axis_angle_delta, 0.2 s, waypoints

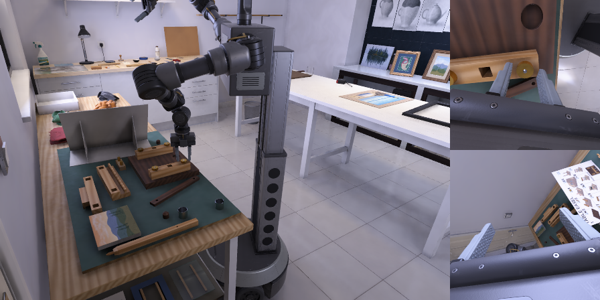R 550 -283 721, 60 62 -50, -1 -63 -78, 110. L 336 134 100, 0 -1 -100, -100 -8 0, 42. Base. Camera 296 1377 736, -11 -89 -43, -99 12 1

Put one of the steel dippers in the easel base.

right position: 0.0 0.0 0.0
left position: 0.0 0.0 2.8; rotation: 0.69 0.53 0.49 0.1
base: 0.0 0.0 0.0
